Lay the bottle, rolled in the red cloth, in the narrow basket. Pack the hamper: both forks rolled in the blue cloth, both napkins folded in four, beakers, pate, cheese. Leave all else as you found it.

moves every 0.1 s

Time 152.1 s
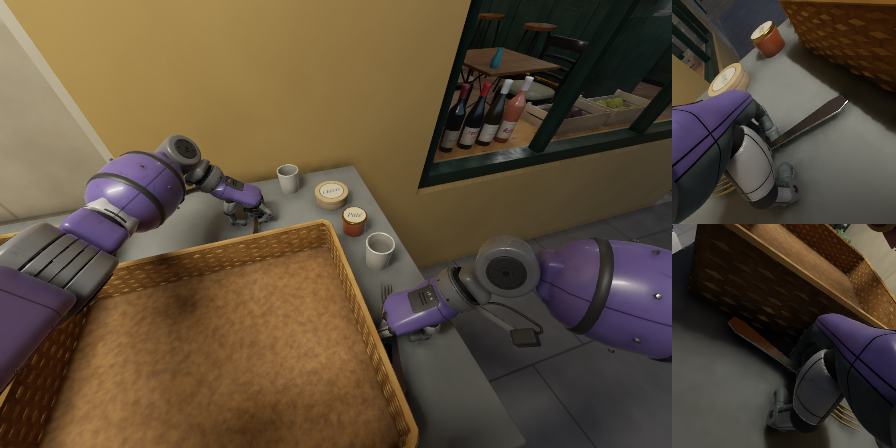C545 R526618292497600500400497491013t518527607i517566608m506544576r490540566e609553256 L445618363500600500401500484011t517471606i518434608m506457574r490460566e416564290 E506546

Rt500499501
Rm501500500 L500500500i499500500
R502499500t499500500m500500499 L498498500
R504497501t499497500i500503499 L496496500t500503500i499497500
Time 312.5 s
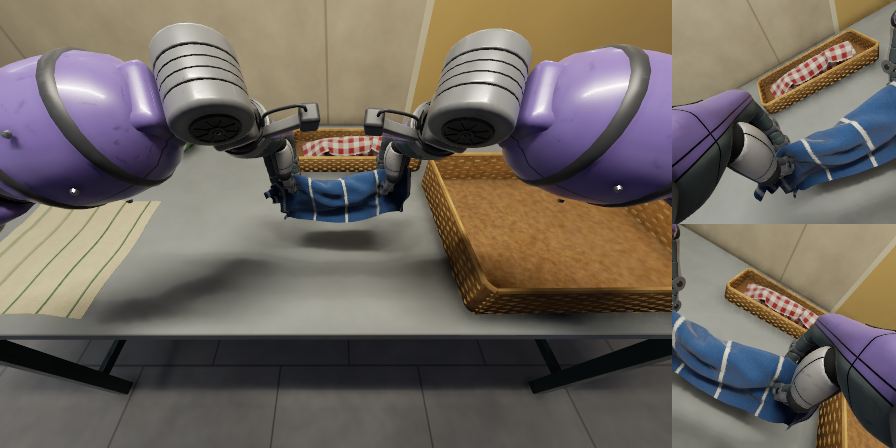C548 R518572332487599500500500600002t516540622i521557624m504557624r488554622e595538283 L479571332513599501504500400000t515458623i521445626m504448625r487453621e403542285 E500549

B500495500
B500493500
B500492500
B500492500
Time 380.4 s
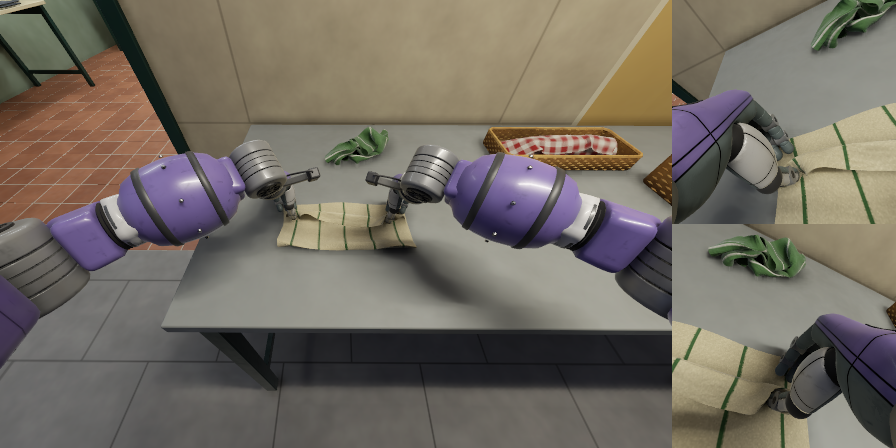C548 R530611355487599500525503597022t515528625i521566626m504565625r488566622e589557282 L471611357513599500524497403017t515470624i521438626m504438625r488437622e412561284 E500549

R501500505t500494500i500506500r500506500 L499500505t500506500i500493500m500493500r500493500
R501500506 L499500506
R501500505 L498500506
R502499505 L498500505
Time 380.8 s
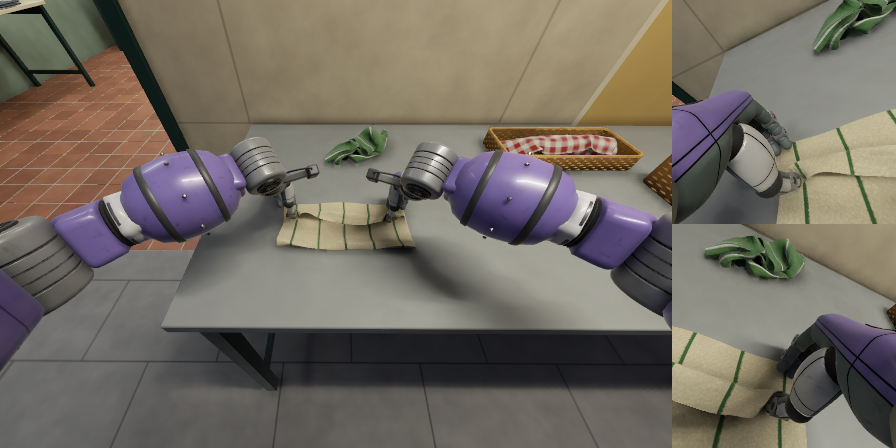C548 R530611357487599500525503597033t515523625i521571626m504571625r488571622e588557283 L471611359513599500524497403029t515476624i521431626m504431625r488431622e413560285 E500549

R501499505t500498500i500501500m500502500r500502500 L499500505t500502500i500498500m500498500r500498500
R502500506i500502500 L499500506
R502500507t500498500 L498500507
R502500508r500501500 L498500507
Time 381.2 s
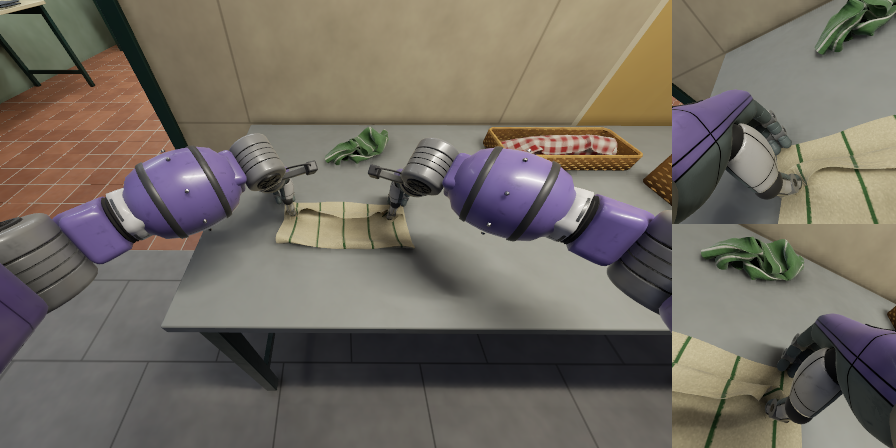C548 R531611360487599500525503597037t515521624i521573626m504573625r488573622e587557284 L470611362513599500524497403033t515478624i521429626m504429625r488429622e414560286 E500549

R502500507 L498500506
R502500505
L500500501
hold
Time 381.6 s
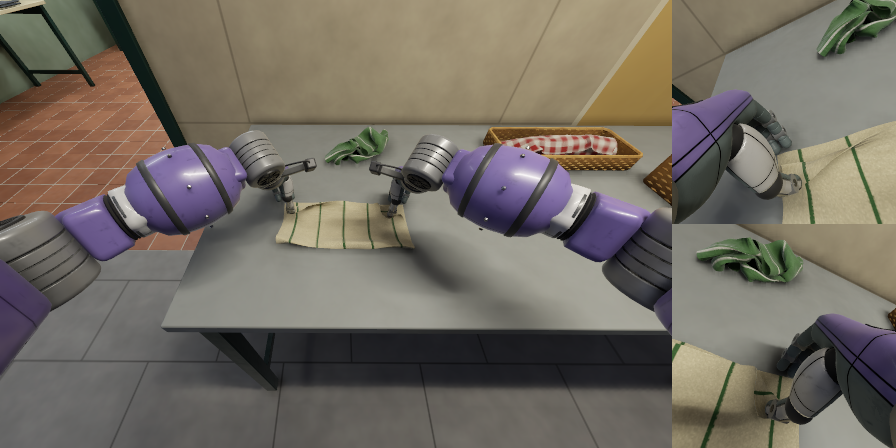C548 R532611362487599500525503597038t515520624i521573626m504573625r488574622e586557284 L470611363513599500524497403034t515478624i521429626m504429625r488429622e415560286 E500549

hold
hold
R502500502 L499500502
R504500504 L498500504
R505500505 L498500506
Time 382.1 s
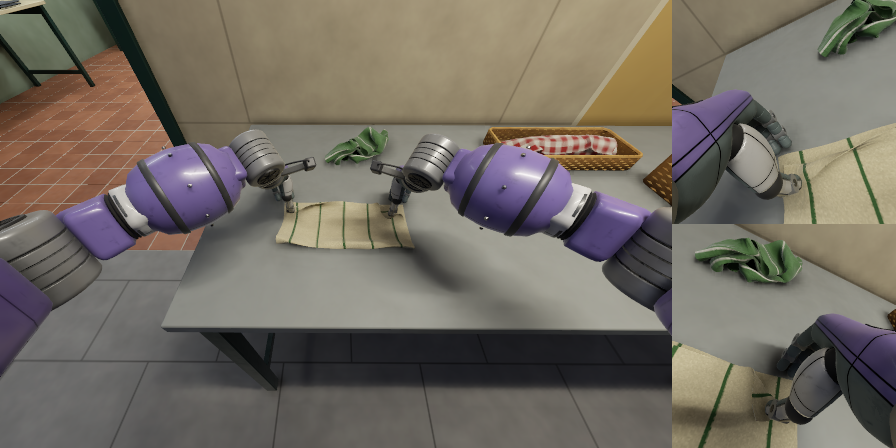C548 R533611363487599500525503597038t515520624i521573626m504573625r488574622e586556284 L469611364513599500524497403034t515478624i521429626m504429625r488429622e415560286 E500549

R505500505e500495502 L498500506
R506500506 L497500506
R505499506 L498500505
R506500505 L498499506
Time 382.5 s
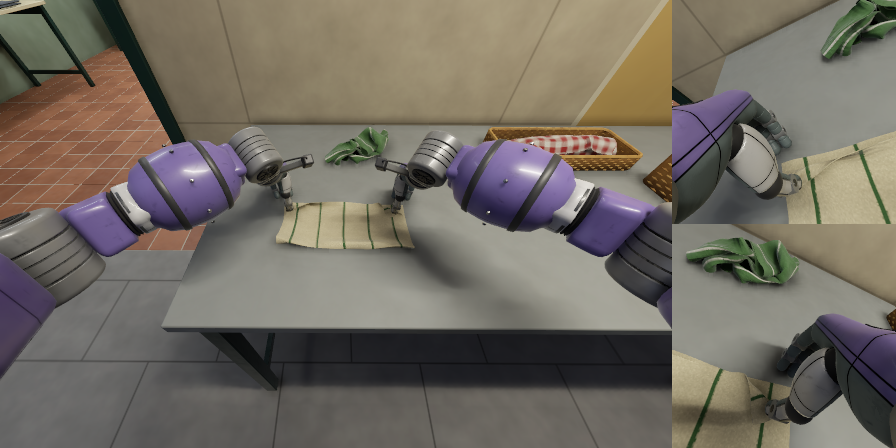C548 R535611365487599500525503597038t515520624i521573626m504573625r488574622e586555285 L468611367513599500524497403034t515478624i521429626m504429625r488429622e416560287 E500549

R506498506 L497498506
R506498506 L497498506
R505498506 L497498506
R505498506 L497498506
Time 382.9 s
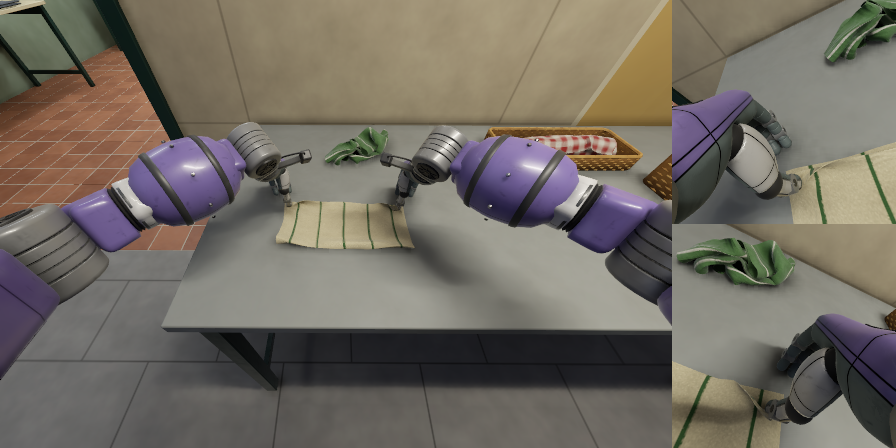C548 R537610367487599500525503597038t515520624i521573626m504573625r488574622e586555285 L467610369513599500524497403034t515478624i521429626m504429625r488429622e417559288 E500549

R506497506 L496497506e501494503
R505493505 L496493505
R505488504 L496488504
R505486503 L495486503
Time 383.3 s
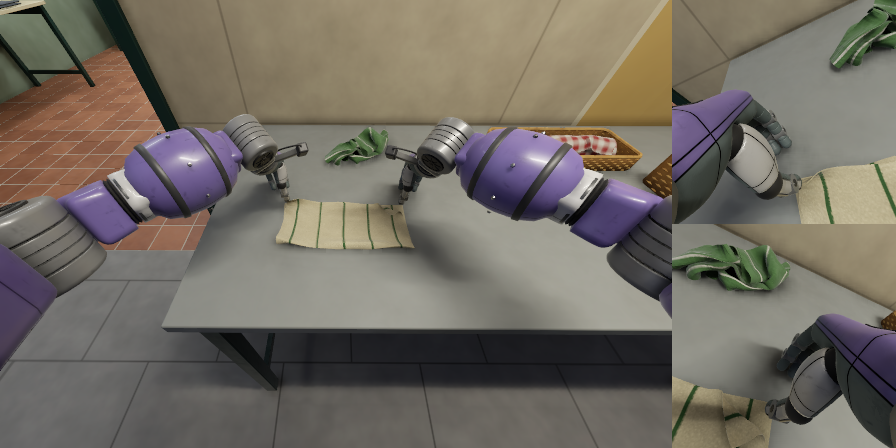C548 R539608370487599500525503597038t515520624i521573626m504573625r488574622e586553286 L466608371513599500524497403034t515478624i521429626m504429625r488429622e417556289 E500549

R505485502 L495485503
R507483498 L492483498
R508482493 L491482493
R509480490 L489480490
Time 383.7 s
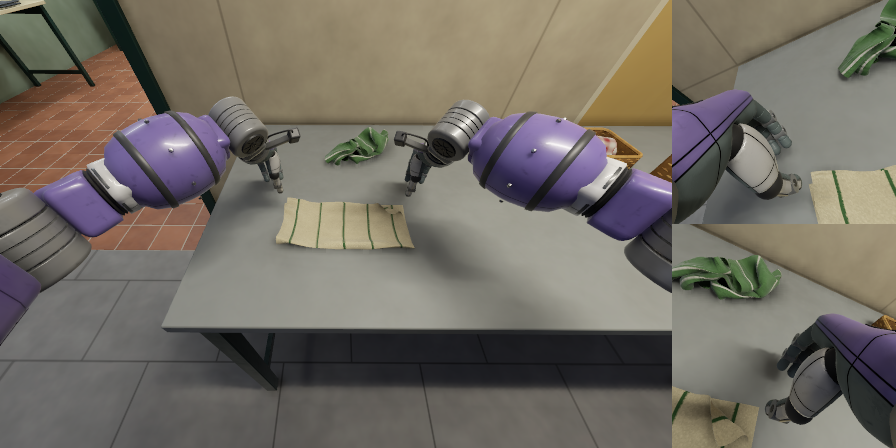C548 R542600369487599501525503597038t515520624i521573626m504573625r488574622e589550285 L462600371513599500524497403034t515478624i521429626m504429625r488429622e413554288 E500549

R509480489 L489481490
R509481490 L489481490
R508483491 L490482491
R505489494 L494489494
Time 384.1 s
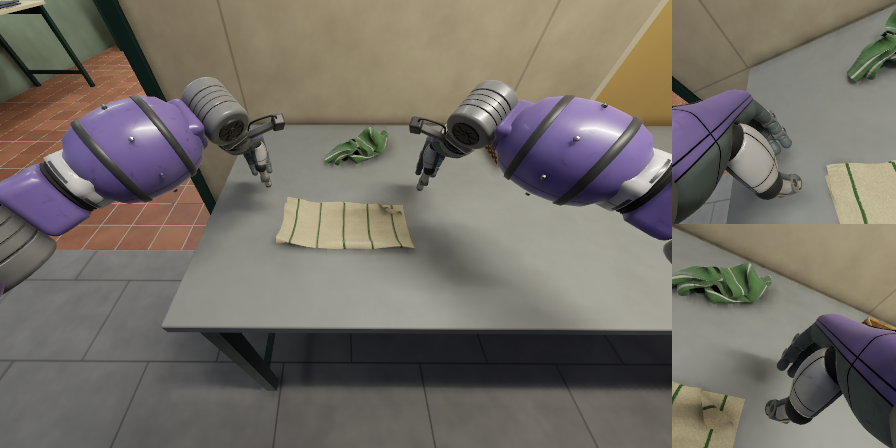C548 R546592365487599501525503597038t515520624i521573626m504573625r488574622e595547282 L458592367513599500524497403034t515478624i521429626m504429625r488429622e407551285 E500549

hold
hold
hold
hold
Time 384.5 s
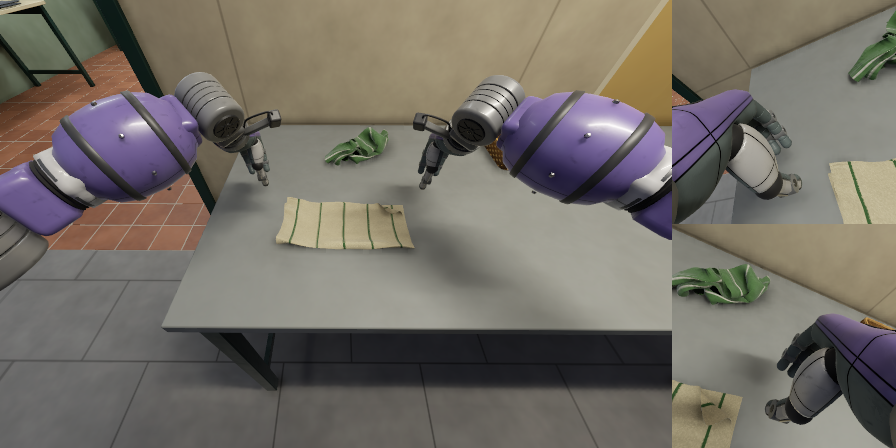C548 R547591364487599500525503597038t515520624i521573626m504573625r488574622e595547281 L457591366513599500524497403034t515478624i521429626m504429625r488429622e407550285 E500549

B500499501
B499496504
B499494507
B498491509
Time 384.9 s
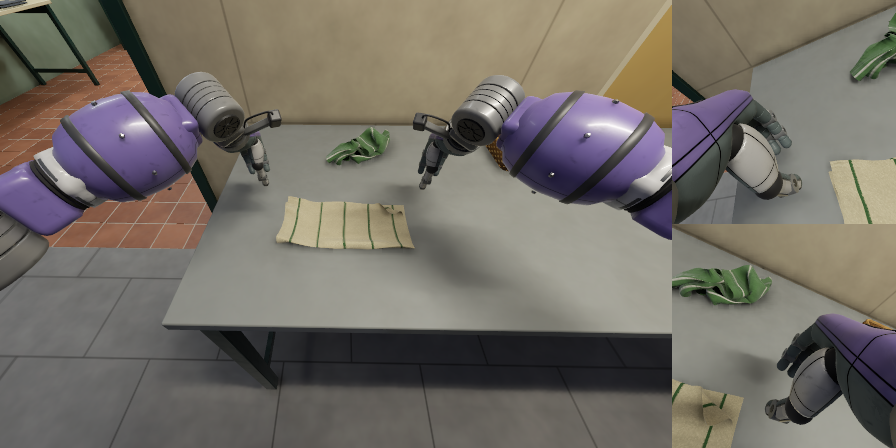C548 R547591364487599500525503597038t515520624i521573626m504573625r488574622e595547281 L457591366513599500524497403034t515478624i521429626m504429625r488429622e407550285 E500549

B498488512
B498486514
B497484517
B496481520
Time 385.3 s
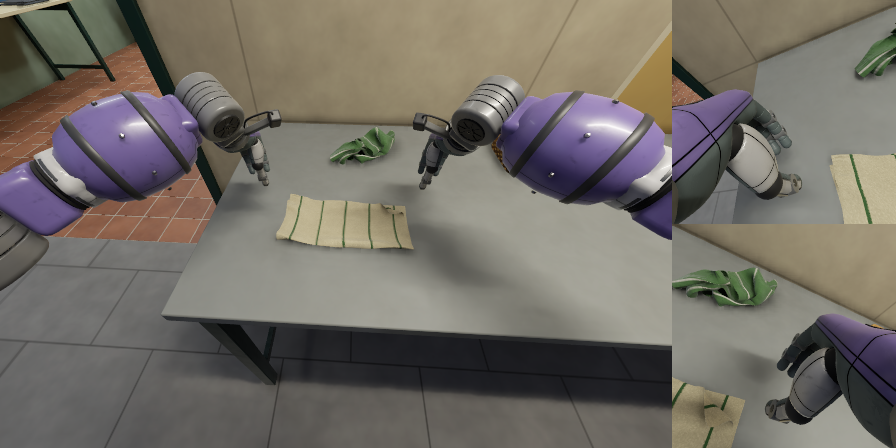C548 R547591364487599500525503597038t515520624i521573626m504573625r488574622e595547281 L457591366513599500524497403034t515478624i521429626m504429625r488429622e406550286 E500549

B496479522
B496477524
B496475526
B496472529
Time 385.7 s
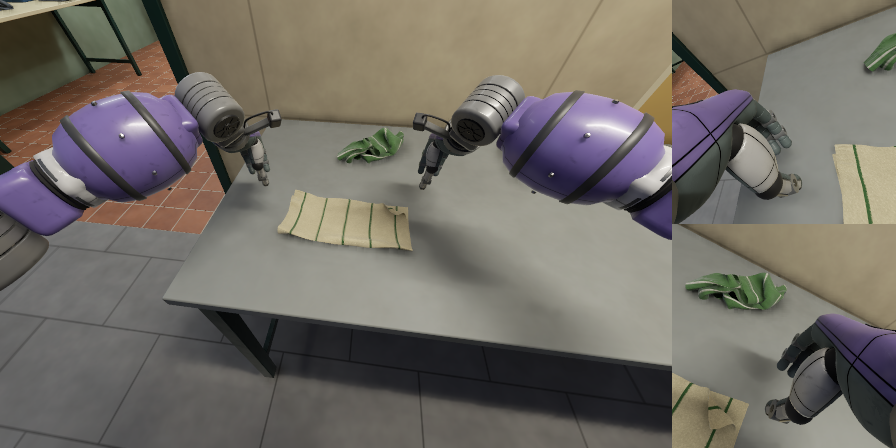C548 R547591364487599500525503597038t515520624i521573626m504573625r488574622e595547281 L457591366513599500524497403034t515478624i521429626m504429625r488429622e407550285 E500549

B495470531
B495469532
L500500500 B495468534
B495467535
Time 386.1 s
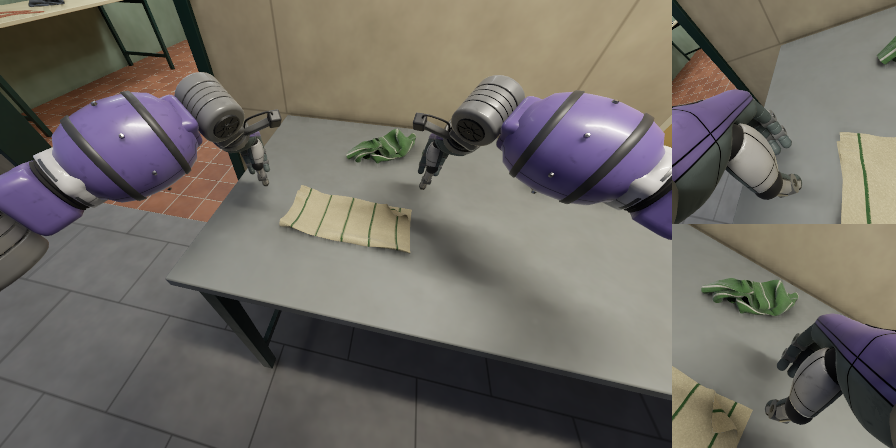C548 R547591364487599500525503597038t515520624i521573626m504573625r488574622e595547281 L457591366513599500524497403034t515478624i521429626m504429625r488429622e407550285 E500549

B494464538
B494463539
B494462540
B494461540
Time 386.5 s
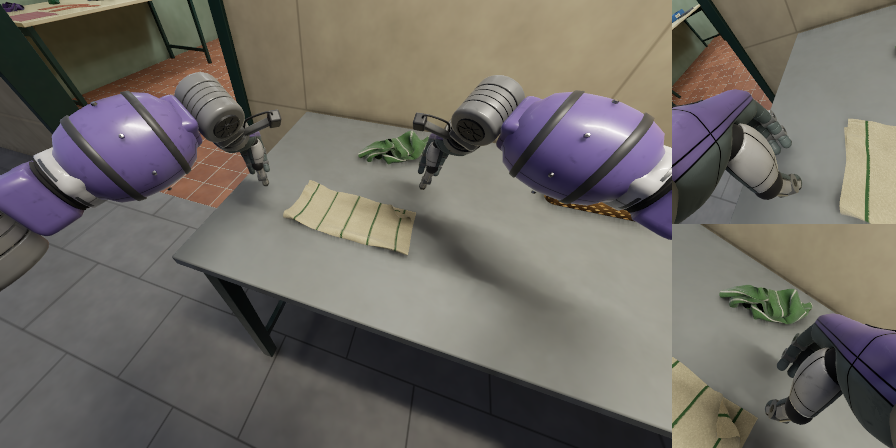C548 R547591364487599500525503597038t515520624i521573626m504573625r488574622e595547282 L457591366513599500524497403034t515478624i521429626m504429625r488429622e407551285 E500549

B494460542
B494461541
B493460541
B493460541
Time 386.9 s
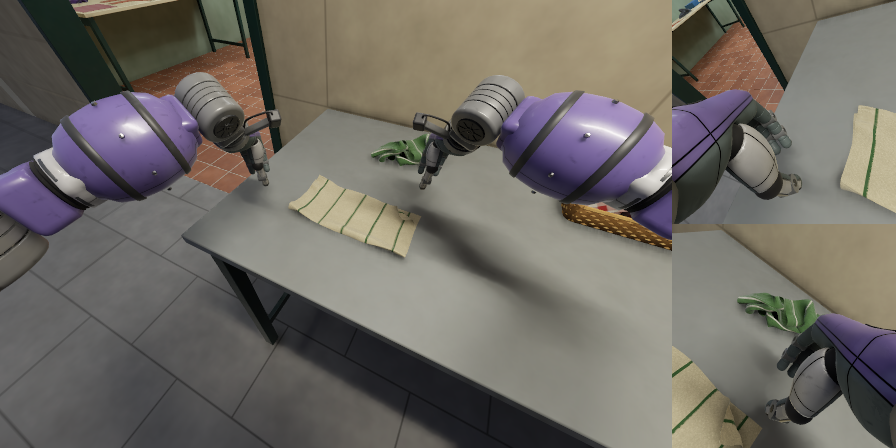C548 R547591364487599500525503597038t515520624i521573626m504573625r488574622e594547280 L457591366513599500524497403034t515478624i521429626m504429625r488429622e406550287 E500549

B494460542
B494459543
B494459543
B494460542
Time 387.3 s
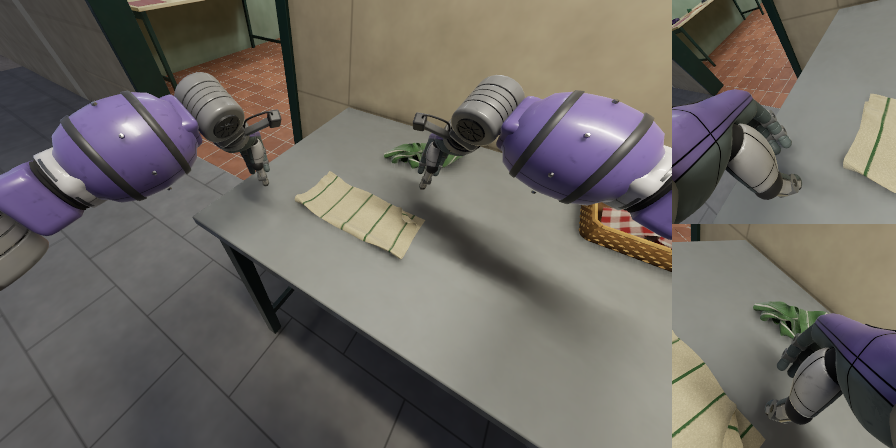C548 R547591364487599500525503597038t515520624i521573626m504573625r488574622e594547280 L457591366513599500524497403034t515478624i521429626m504429625r488429622e406550287 E500549

B494461541
B494462539
B494463539
B494464537
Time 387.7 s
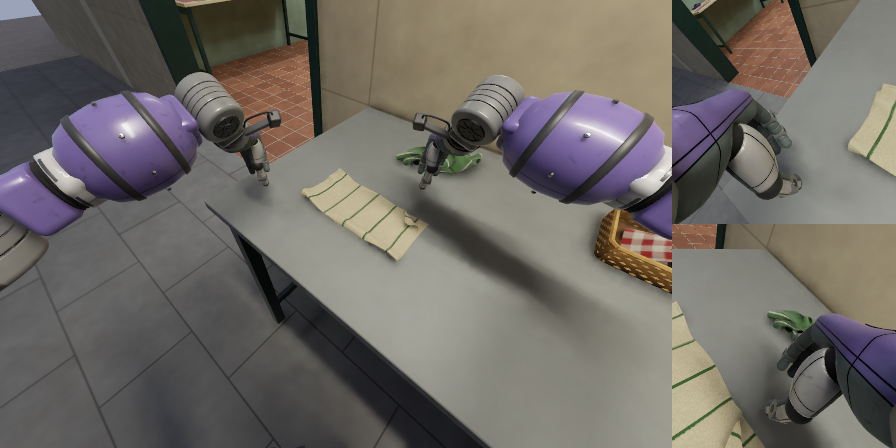C548 R547591364487599500525503597038t515520624i521573626m504573625r488574622e594547280 L457591366513599500524497403034t515478624i521429626m504429625r488429622e406550287 E500549

B494465537
B495466535
B495468533
B495470532
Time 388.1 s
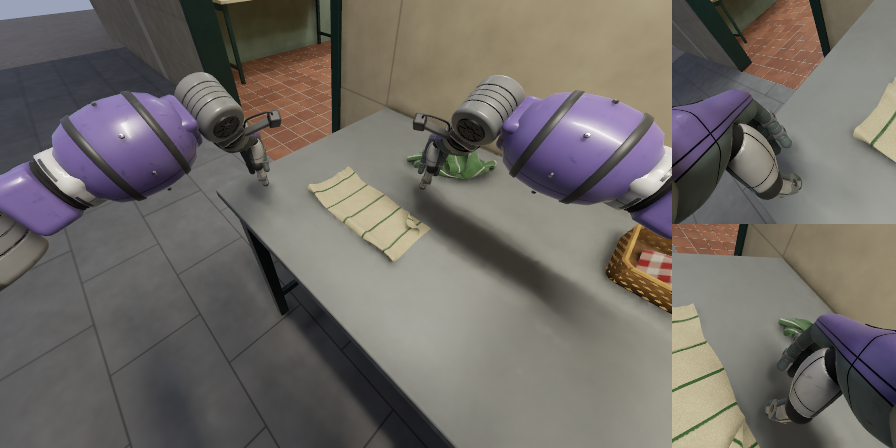C548 R547591364487599500525503597038t515520624i521573626m504573625r488574622e595547281 L457591366513599500524497403034t515478624i521429626m504429625r488429622e407550285 E500549

B495471531
B496474528
B496476525
B496478523
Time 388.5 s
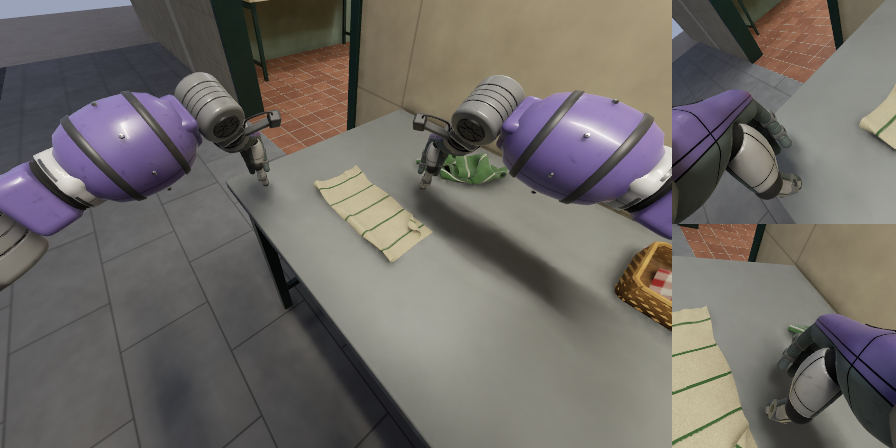C548 R547591364487599500525503597038t515520624i521573626m504573625r488574622e595547281 L457591366513599500524497403034t515478624i521429626m504429625r488429622e406550286 E500549

B496480521
B497482518
B497485516
B498487513
